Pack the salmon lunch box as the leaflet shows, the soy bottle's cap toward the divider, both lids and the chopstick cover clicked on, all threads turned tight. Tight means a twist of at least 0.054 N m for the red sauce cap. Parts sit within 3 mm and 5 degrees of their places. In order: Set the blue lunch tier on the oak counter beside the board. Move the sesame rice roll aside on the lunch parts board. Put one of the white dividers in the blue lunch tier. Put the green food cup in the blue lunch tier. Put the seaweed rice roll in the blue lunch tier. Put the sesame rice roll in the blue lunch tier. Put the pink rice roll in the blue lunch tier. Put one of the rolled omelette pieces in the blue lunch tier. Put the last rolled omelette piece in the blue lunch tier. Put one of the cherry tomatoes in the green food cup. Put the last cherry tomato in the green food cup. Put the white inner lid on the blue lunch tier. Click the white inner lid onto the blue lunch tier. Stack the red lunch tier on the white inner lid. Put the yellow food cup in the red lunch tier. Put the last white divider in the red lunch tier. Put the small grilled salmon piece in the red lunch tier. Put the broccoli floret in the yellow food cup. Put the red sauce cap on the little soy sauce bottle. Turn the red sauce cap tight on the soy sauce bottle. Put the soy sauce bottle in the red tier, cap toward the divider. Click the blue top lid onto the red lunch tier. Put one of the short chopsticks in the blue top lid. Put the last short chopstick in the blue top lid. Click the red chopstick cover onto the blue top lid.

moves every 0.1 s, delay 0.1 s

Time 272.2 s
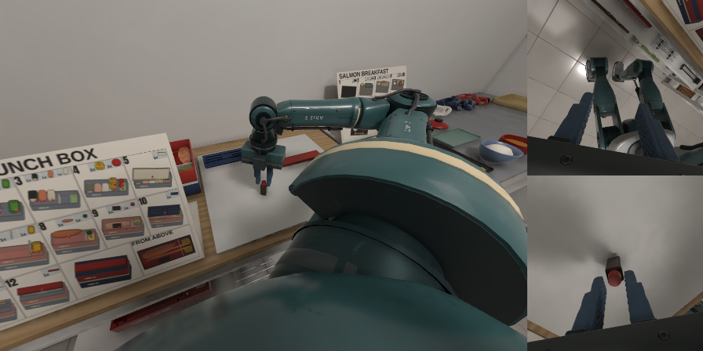C543 R500598347500600500596500471023e575542342 L415560220520596520565472570050e402531138 E447542

hold
R500500500500500500497
R500500500500500500496
hold
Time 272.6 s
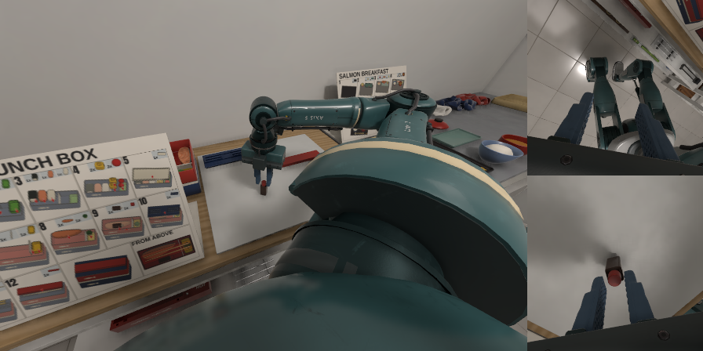C543 R500598347500600500596500471019e575542342 L415560220520596520565472570050e402531138 E447542

R500500500500500500497
hold
R500500500500500500497
hold
hold
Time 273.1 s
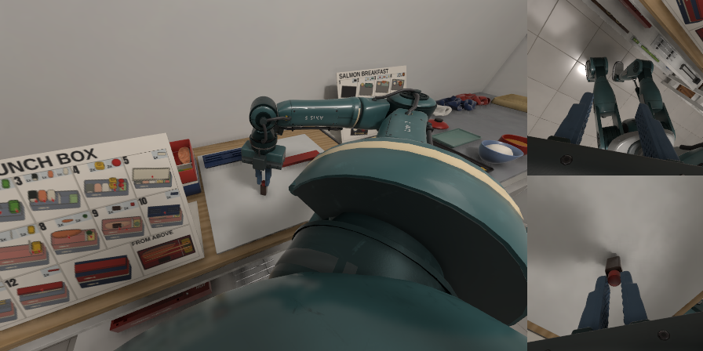C543 R500598347500600500596500471015e575542342 L415560220520596520565472570050e402531138 E447542

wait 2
R500501500
R500502499
R499502496
R497502492
R496503487
R495504484
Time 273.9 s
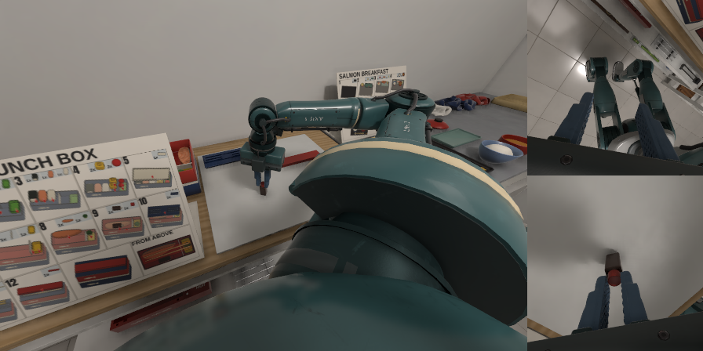C543 R499599344500600500596500471015e574542342 L415560220520596520565472570050e402531138 E447542

R495507483
R495508484
R497506490
hold
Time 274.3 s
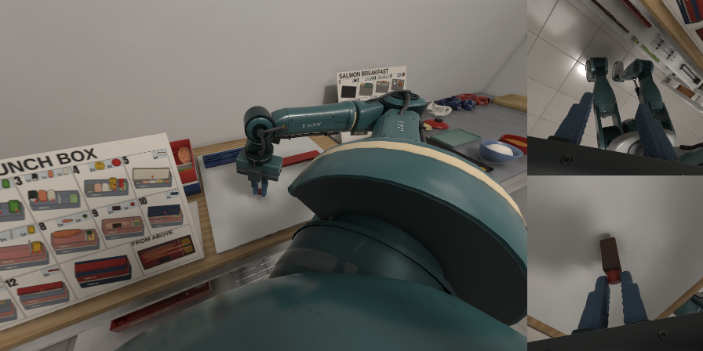C543 R497601337500600500596500471015e572543344 L415560220520596520565472570050e402531138 E447542

hold
hold
R498505495
R496511490
R496513489
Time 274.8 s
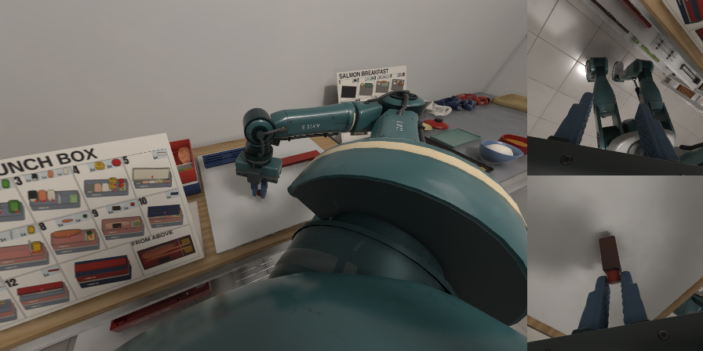C543 R497603336500600500596500471015e571544344 L415560220520596520565472570050e402531138 E447542

R497513491
R498511494
R499508496
R500505498
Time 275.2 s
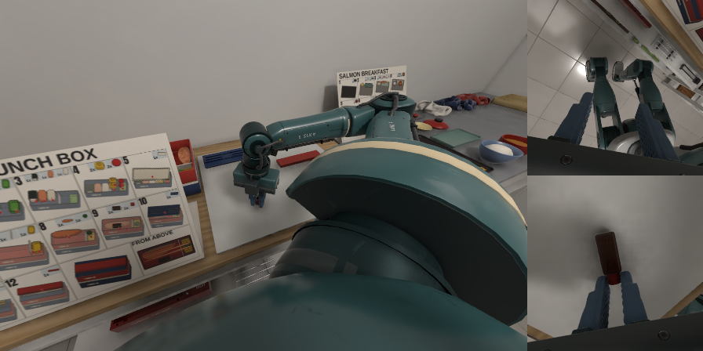C543 R495608332500600500596500471015e569545345 L415560220520596520565472570050e402531138 E447542

R500503499
hold
hold
hold
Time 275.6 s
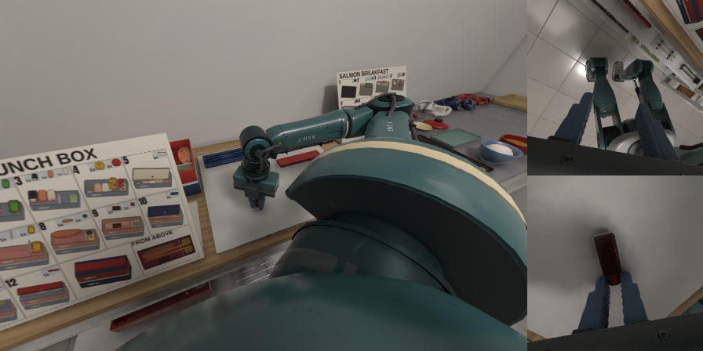C543 R495609332500600500596500471015e569545345 L415560220520596520565472570050e402531138 E447542

R500500500500500500509
hold
hold
hold
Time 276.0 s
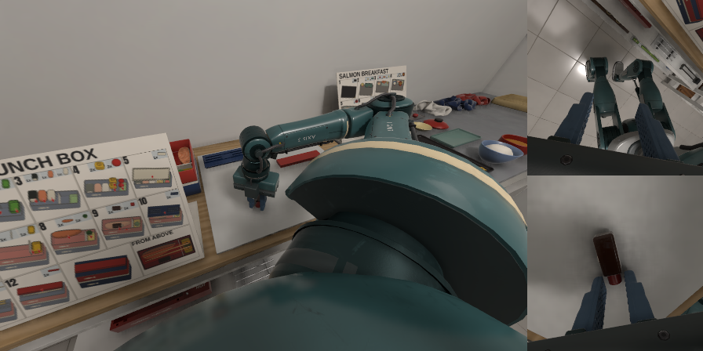C543 R495609332500600500596500471024e569545345 L415560220520596520565472570050e402531138 E447542

R500495500
R500486500
R501482501500491500500
R501485503500475500500
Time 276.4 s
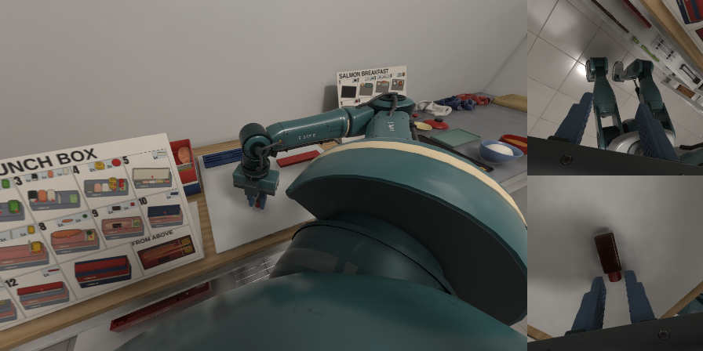C543 R495605332500600500596500472024e570544345 L415560220520596520565472570050e402531138 E447542

R502491505500463500500
R502496506500459500500
R503498506500458500540
R502498507500458500540
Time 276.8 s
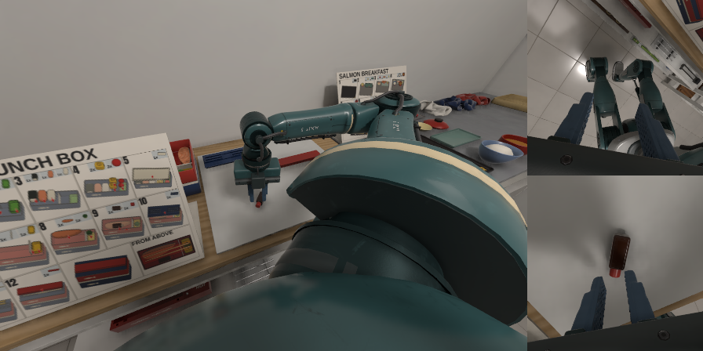C543 R496602334500600500597500526024e571543344 L415560220520596520565472570050e402531138 E447542

R502498506500458500540
R502498506500458500532
R502497506500458501500
R503497506500458501500
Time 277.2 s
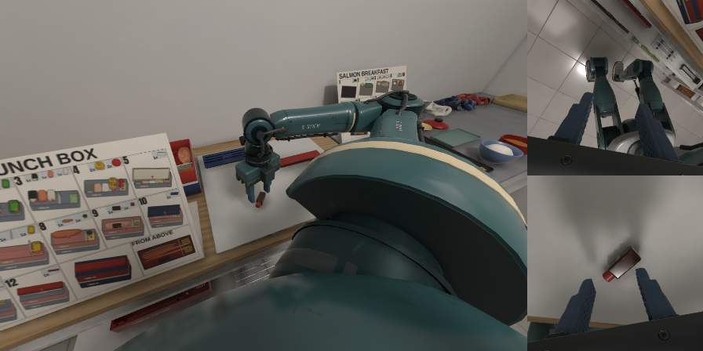C543 R497601337500600500563500578057e572543343 L415560220520596520565472570050e402531138 E447542

R502498504500467500500
R501500502500484500500
hold
R500500500
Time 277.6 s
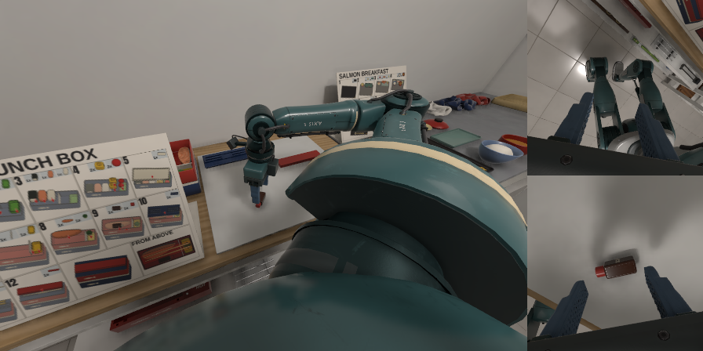C543 R498600338500600499530501596067e573543343 L415560220520596520565472570050e402531138 E447542

hold
R499506500
R500517500
R500523500
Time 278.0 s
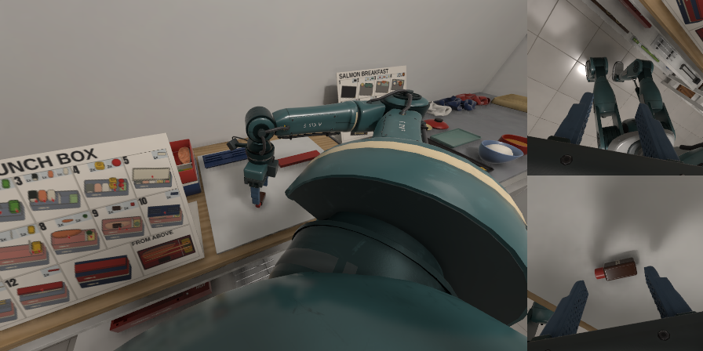C543 R498603338500600499530501595067e573543343 L415560220520596520565472570050e402531138 E447542

R500522500
R500515500
R500506500
R500501500
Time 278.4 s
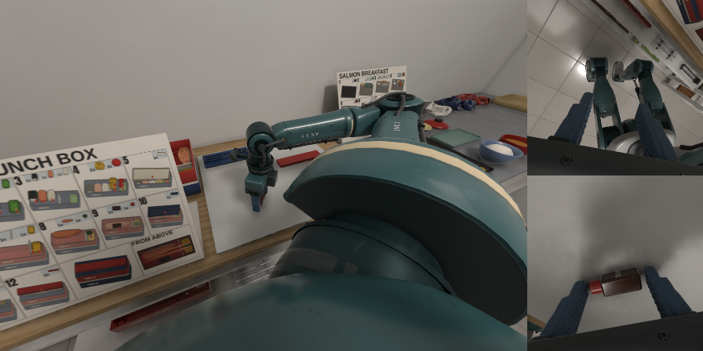C543 R498610338500600499530501595067e572544343 L415560220520596520565472570050e402531138 E447542

hold
R500500500501499500493
hold
R500500500500500500500
R500500500500500500493
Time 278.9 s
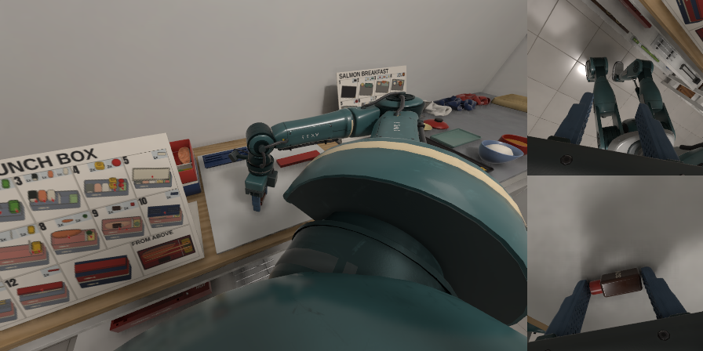C543 R498610338500600500529500596060e572544343 L415560220520596520565472570050e402531138 E447542

R500500500500500500500
R500500500500500500493
hold
hold
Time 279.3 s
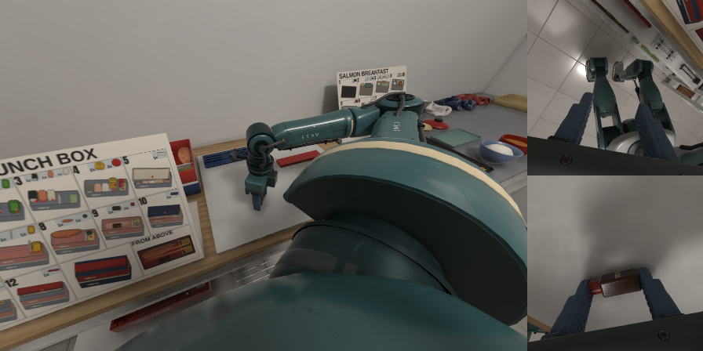C543 R498610338500600500529500596053e572544343 L415560220520596520565472570050e402531138 E447542

hold
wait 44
R500494500
R500486500
R500469500
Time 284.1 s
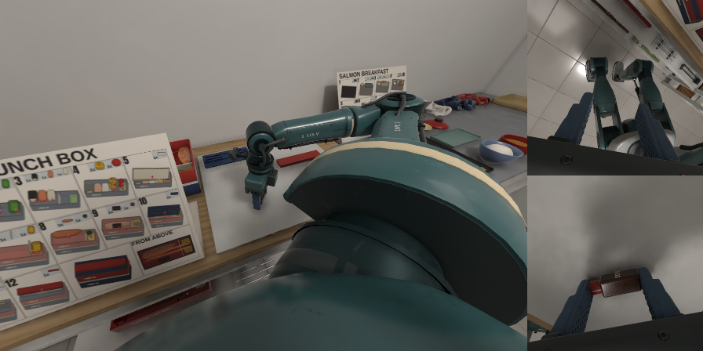C543 R498607338499600500529500596053e573543343 L415560220520596520565472570050e402531138 E447542

R498455500
R492451503500498500500
R483455507499495499500
R470466512499492499500
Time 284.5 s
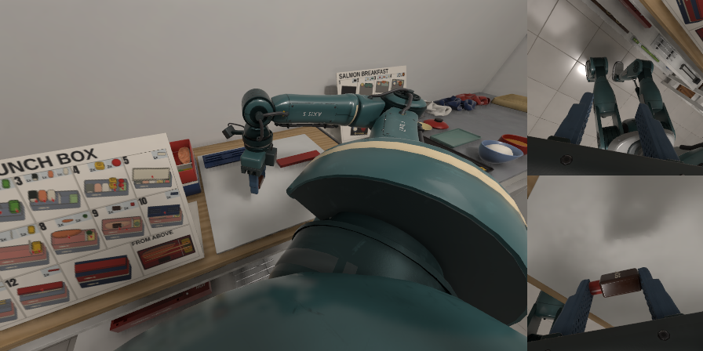C543 R494587340499600500526500596053e569543346 L415560220520596520565472570050e402531138 E447542

R459478517500490500500
R453489519501488500500e450503520
R451496520501487500500
R450498520500487500500
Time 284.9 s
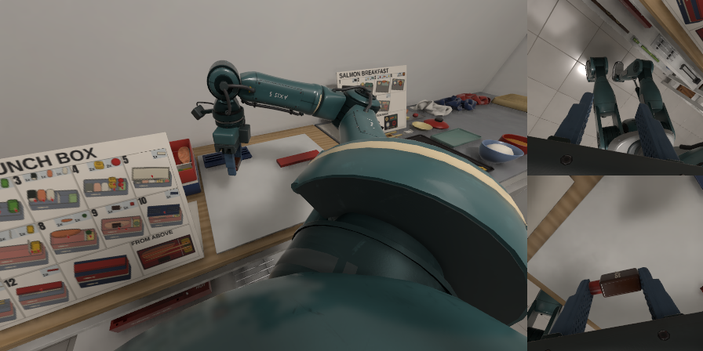C543 R475580348500600500509500600053e548544354 L415559220520596520565472570050e402530138 E447542

R450499520500487501500
R450499520501487501500
R451499520501487501500
R451499521501487501500
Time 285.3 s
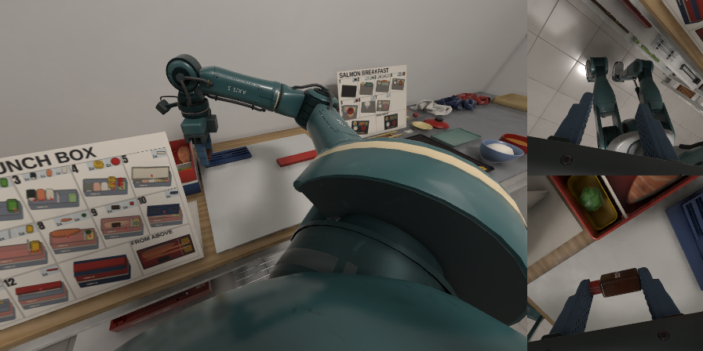C543 R454580356500600499490501599053e526544355 L415559220520596520565472570050e402530138 E447542

R450498521501488501500
R450498520501488501500
R451501520501487501500
R457509518501489501500
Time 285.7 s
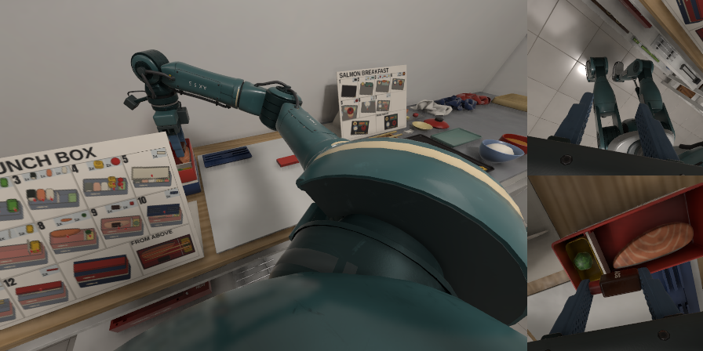C543 R432579364500600499472501596053e504542351 L415559220520596520565472570050e402530138 E447542

R466516515501491501500
R481513509
R494506504501498500500
hold
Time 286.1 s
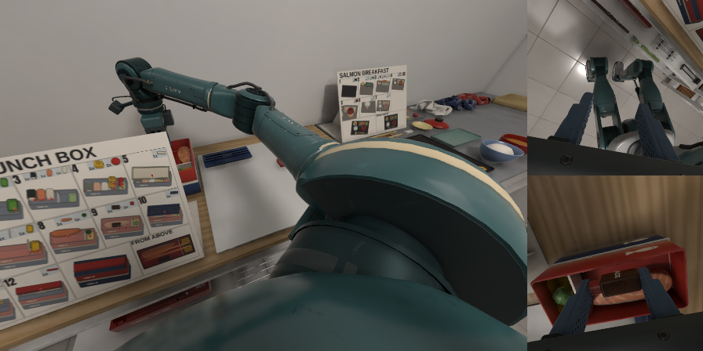C543 R423584368500600500464500593053e494542346 L415559220520596520565472570050e402530138 E447542

hold
hold
R500500500
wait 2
R500511500e502501501 Le501495498
R500521500
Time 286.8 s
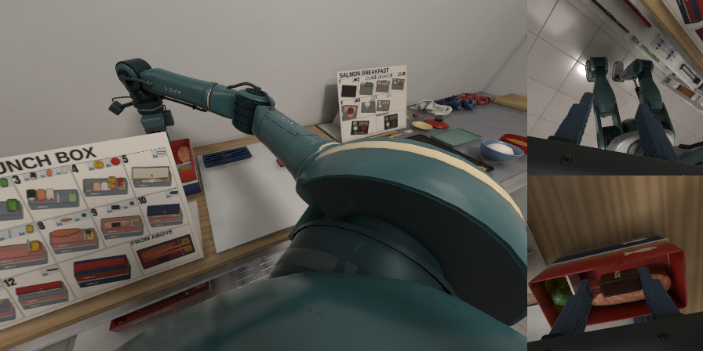C543 R423586368500600500463500593053e495543347 L415560220520596520565472570050e402531138 E447542

R500526500
R500524500
R500517500 L500500500500500501500
R500509500
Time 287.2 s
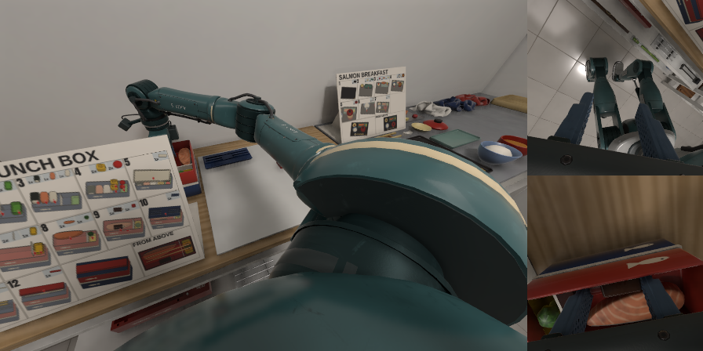C543 R423597368500600500463500593053e495548347 L415561220520596520566472570050e403531138 E447542

R500504500
R500501500500500500515
R500500500500500500510
hold
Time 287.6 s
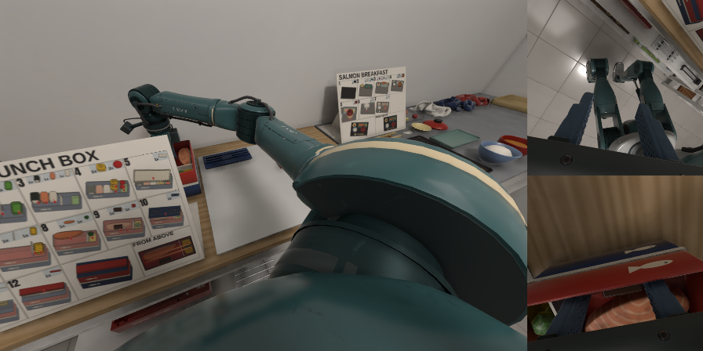C543 R423598368500600500463500593063e495548347 L415561220519596520566472570050e403531138 E447542

hold
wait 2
R501488500
R501476500
R500470500
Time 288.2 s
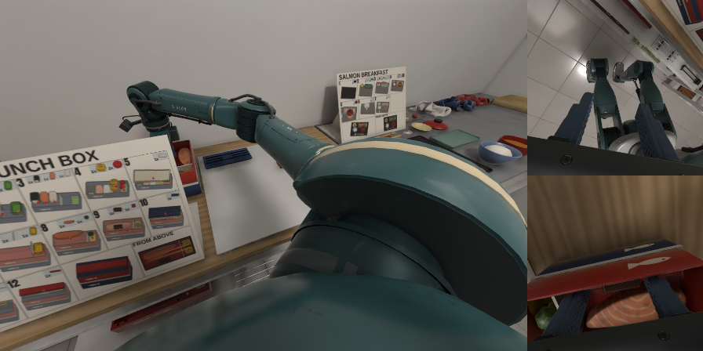C543 R423593368499600500463500593063e495546347 L415561220519596520566472570050e403531138 E447542

R502473501
R512478510
R523484520
R532492527
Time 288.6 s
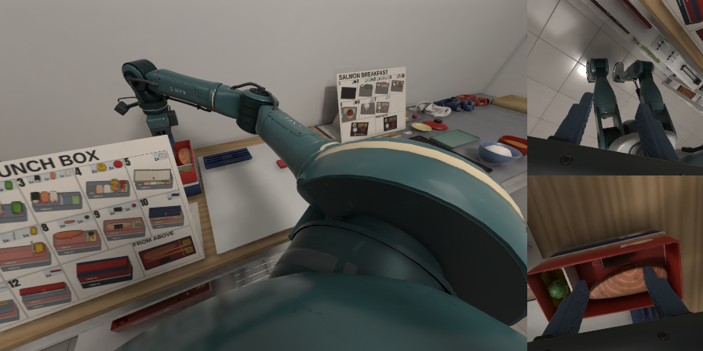C543 R428583373500600500463500593063e499542349 L415561220520596520566472570050e403531138 E447542

R536498530500499500485
R537502531
R536506530
R531517527
